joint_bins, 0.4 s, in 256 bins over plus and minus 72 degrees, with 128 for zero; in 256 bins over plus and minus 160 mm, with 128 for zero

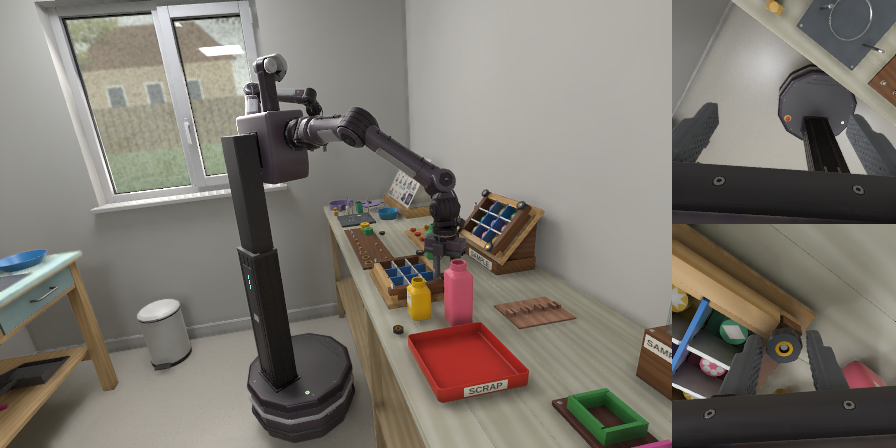R joints 63 101 -112 64 -46 23 -126, 159 -733 72, -1 0 -100, 15 -99 0, 37. L joints -26 139 39 110 -74 40 144, 443 255 406, 0 0 -100, 0 -100 0, 110. Torso joints 864. Base. Camera -640 -1281 552, 57 76 -30, 78 -62 -10

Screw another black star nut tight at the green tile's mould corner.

124 128 131 128 129 129 106 40 128 128 128 128 128 128 128 255 128 128 128 128
